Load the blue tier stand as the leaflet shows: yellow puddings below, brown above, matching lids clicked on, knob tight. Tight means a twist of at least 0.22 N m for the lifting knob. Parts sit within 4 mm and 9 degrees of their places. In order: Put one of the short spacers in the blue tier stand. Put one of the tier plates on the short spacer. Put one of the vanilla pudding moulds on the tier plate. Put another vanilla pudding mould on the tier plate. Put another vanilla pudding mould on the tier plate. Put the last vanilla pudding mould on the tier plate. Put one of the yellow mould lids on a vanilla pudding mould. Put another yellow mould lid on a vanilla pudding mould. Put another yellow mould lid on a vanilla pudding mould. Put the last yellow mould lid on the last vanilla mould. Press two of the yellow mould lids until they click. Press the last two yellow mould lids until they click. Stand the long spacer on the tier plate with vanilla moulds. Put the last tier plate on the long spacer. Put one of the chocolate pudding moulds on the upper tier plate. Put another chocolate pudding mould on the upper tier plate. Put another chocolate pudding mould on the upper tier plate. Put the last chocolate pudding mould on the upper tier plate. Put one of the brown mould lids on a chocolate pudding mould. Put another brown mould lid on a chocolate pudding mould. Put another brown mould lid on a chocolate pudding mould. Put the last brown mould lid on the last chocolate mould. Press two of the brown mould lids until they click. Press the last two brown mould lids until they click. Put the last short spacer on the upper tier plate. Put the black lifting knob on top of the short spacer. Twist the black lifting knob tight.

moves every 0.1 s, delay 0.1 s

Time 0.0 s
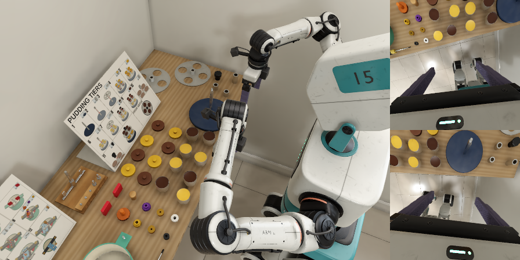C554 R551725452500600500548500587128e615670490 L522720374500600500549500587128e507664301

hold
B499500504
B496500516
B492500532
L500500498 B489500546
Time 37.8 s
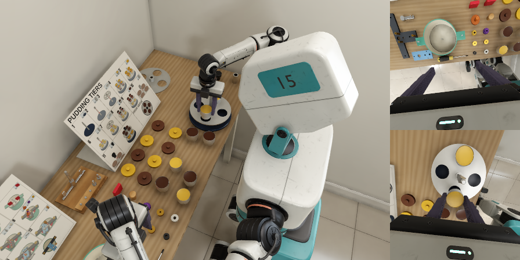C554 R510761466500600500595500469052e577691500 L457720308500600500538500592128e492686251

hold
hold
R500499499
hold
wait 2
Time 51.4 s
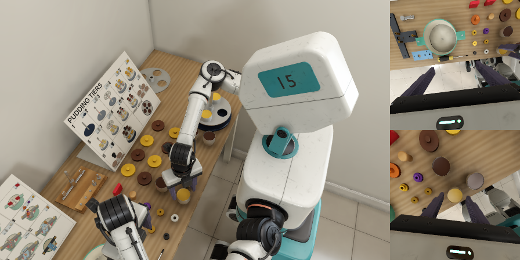C554 R487767372500600500589500545068e511685442 L457720308500600500538500592128e492686251

R500509500
R500518500
R500519501
R500514501
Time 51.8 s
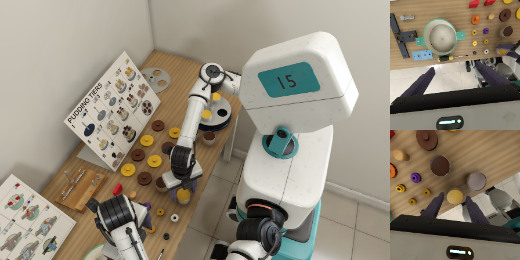C554 R487773372500600500589500545068e510688442 L457720308500600500538500592128e492686251

R501508500
hold
R500500500
R500500500500500500460
R500500500500500500460
R500500500500500500460
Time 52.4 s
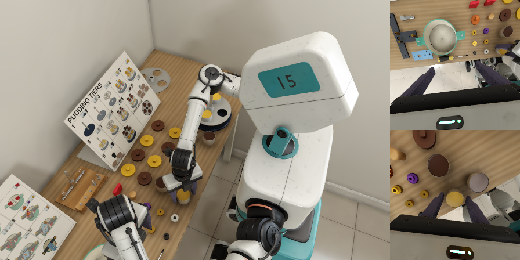C554 R487775372500600500589500545068e510689442 L457720308500600500538500592128e492686251

hold
R500500500500500500460
R500500500500500500490
R500498500500499500490
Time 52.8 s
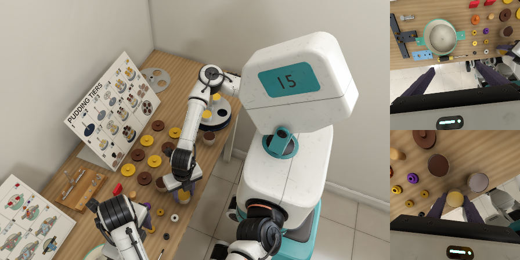C554 R487775372500600500589500545051e510689442 L457720308500600500538500592128e492686251

R500488501500499500490
R501476503500498500500
R503465509500497500500e508478511
R507458517500495500500
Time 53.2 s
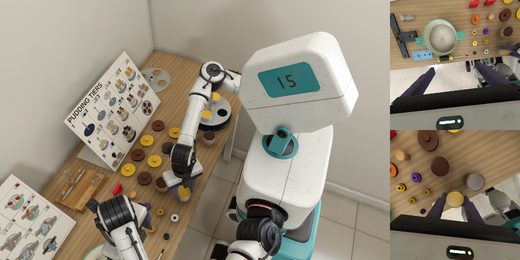C554 R488765374500600500588500548051e512683444 L457720308500600500538500592128e492686251

R512461528500495500500
R516469538501495499500
R518480544501492499500
R519489547500489499500
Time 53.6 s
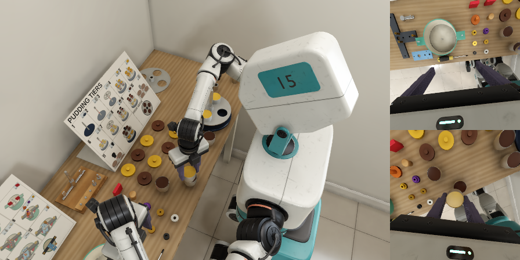C554 R494751389499600500583501556051e521677460 L457720308500600500538500592128e492686251

R520496549500488499500
R520500550501489499500
R520502550501491499500e537504539
R521503550501493499500
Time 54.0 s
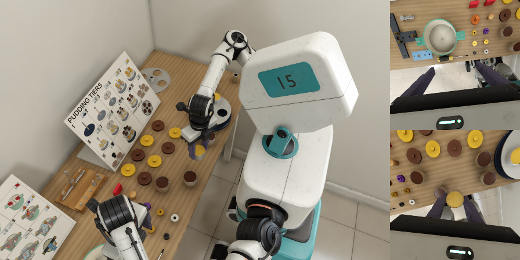C554 R503751411500600499572501569051e536679479 L457720308500600500538500592128e492686251

R521504550501494500500
R521504550501494500500
R521503550501493499500
R520503549501493499500
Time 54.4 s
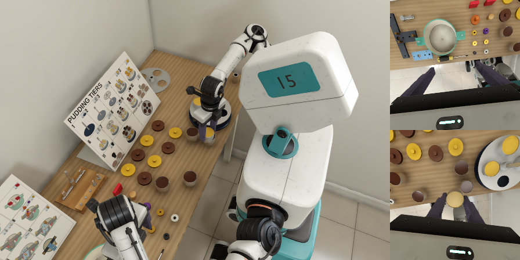C554 R512752433499600499565501576051e558685494 L457720308500600500538500592128e492686251

R520504549501491499500e553513518
R520504550501489499500e555513514
R520505550501490499500e552517509
R520507549501492499500e549516504
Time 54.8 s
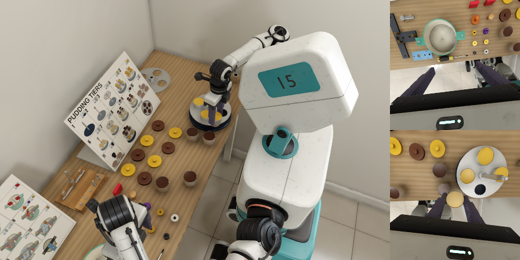C554 R521754455500600499553501585051e582692500 L457720308500600500538500592128e492686251

R519511546501495500500
R516515541501497500500
R511516528501498499500
R506514515
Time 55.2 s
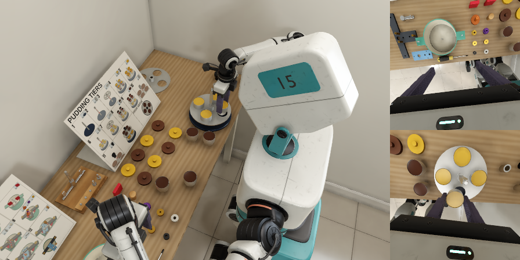C554 R528760472500600499548501588051e598698499 L457720308500600500538500592128e492686251

R502509506
hold
hold
hold
R499505499
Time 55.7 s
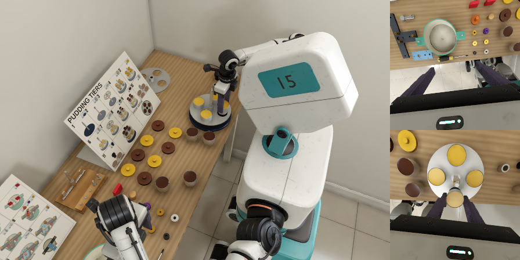C554 R529762474500600500548500588051e599698499 L457720308500600500538500592128e492686251

R499511499
R500513500
R500512500
R500510500500499501500
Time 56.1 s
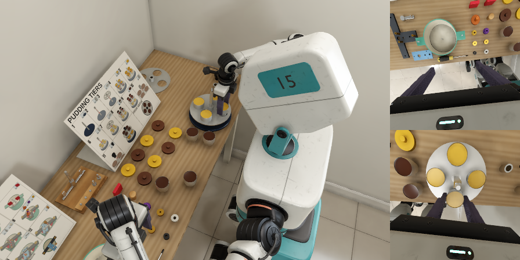C554 R528767473501600500548500588051e599699499 L457720308500600500538500592128e492686251

R500507500
R500503500500500500500
hold
hold
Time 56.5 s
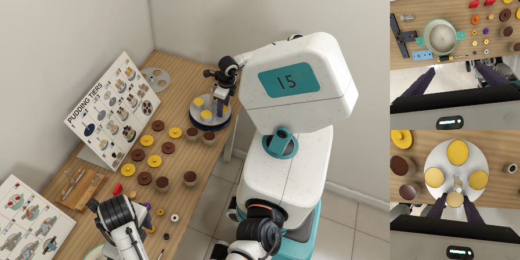C554 R528769473500600500547500588051e599700499 L457720308500600500538500592128e492686251

R500500500500500500514
hold
hold
hold
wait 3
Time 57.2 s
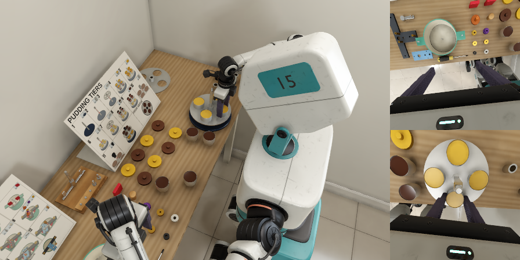C554 R528769473500600500547500588065e599700499 L457720308500600500538500592128e492686251

hold
R500498500
R500489499
R498477498
R492467492500499500500
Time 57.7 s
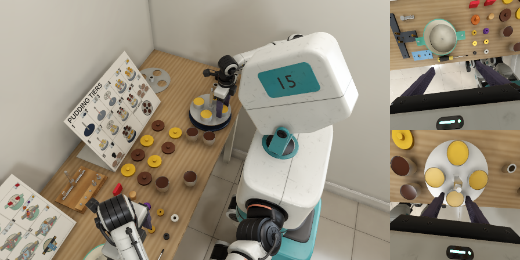C554 R528766473500600500547500588065e599699499 L457720308500600500538500592128e492686251

R485464484500498500500
R475477474500498500500e461482502
R467494467500498499470e449481500
R462507467500498499500
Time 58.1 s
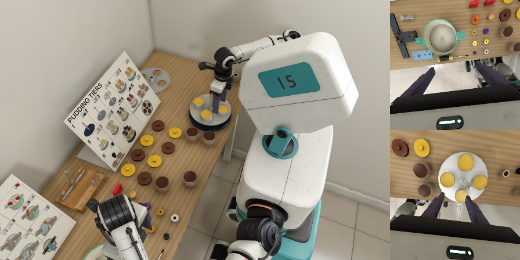C554 R520754464500600501545500589065e582692500 L457720308500600500538500592128e492686251

R459513470499498500500
R455515477
R452516484500499501500
R450517492500498501500
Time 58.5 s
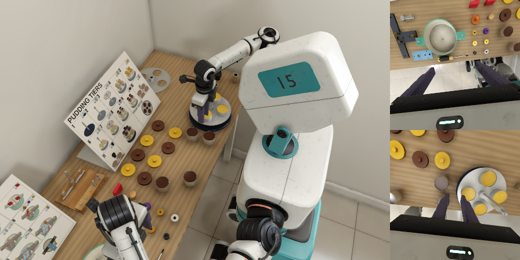C554 R501759452501600500543499591035e558691495 L457720308500600500538500592128e492686251

R450517498e462505484
R455521501499498501500e467507484
R462525501500498502500e472510485
R475523502
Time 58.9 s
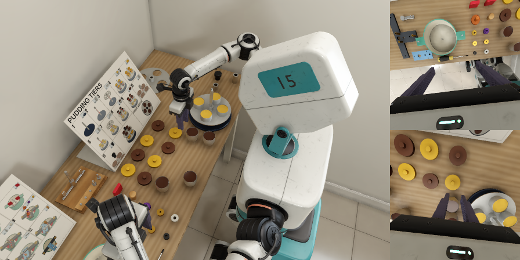C554 R480768451502600500540500592035e543694488 L457720308500600500538500592128e492686251

R488518502
R497511501
hold
hold
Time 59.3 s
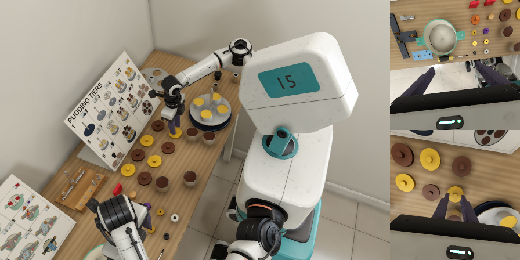C554 R476774451500600500539500592035e541696487 L457720308500600500538500592128e492686251

R500500501
hold
hold
R499506501
R499512501
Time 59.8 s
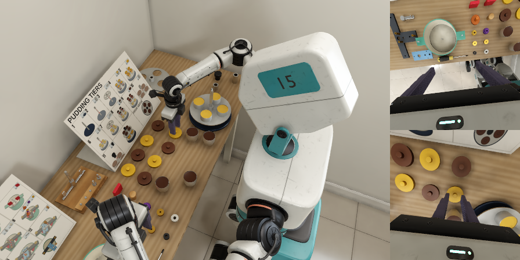C554 R476774451500600500540500592035e541696487 L457720308500600500538500592128e492686251

R500513500
R500509500
R500505500
hold
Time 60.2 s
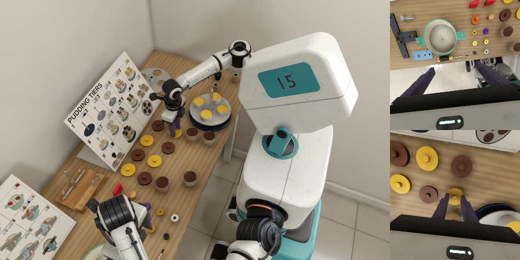C554 R475779451500600500540500592035e541699487 L457720308500600500538500592128e492686251

hold
R500500500500500500465
hold
hold
hold
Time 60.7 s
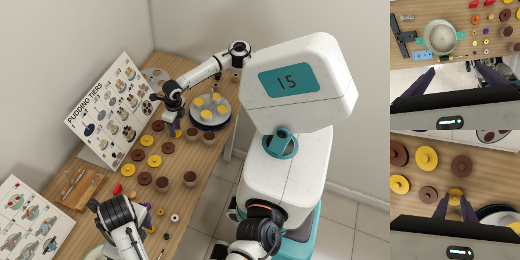C554 R475779451500600500540500592023e541699487 L457720308500600500538500592128e492686251

hold
hold
R500498500
R500489501
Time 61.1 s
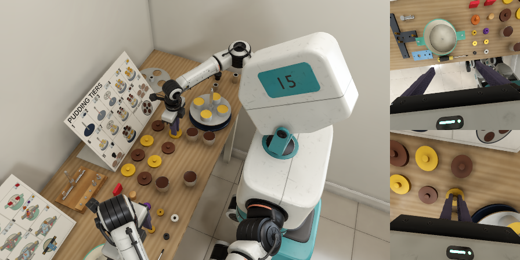C554 R475779451500600500540500592014e541699487 L457720308500600500538500592128e492686251

R500479505
R502470514
R504466525
R506472536
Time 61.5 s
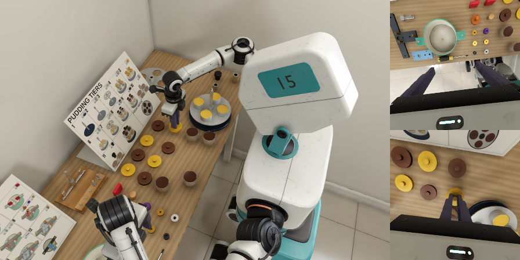C554 R476767458499600500540500592014e545694489 L457720308500600500538500592128e492686251

R507480543
R509486548500500499500
R513489547e523496510
R522491543e528495511
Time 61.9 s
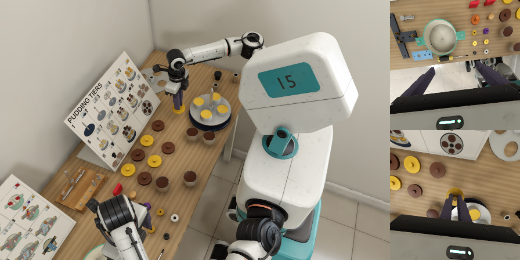C554 R481760478500600499539501592014e554692494 L457720308500600500538500592128e492686251

R530491537
R539491528
R545490519
R548492510
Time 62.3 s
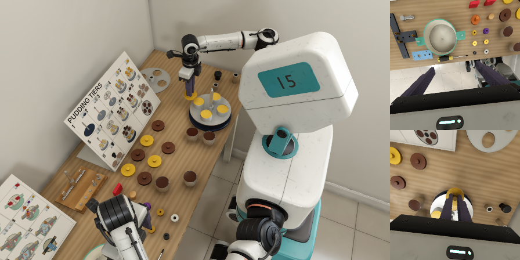C554 R497756491499600500539500592014e572692499 L457720308500600500538500592128e492686251

R549494504
R547501502
R541507502
R527511501
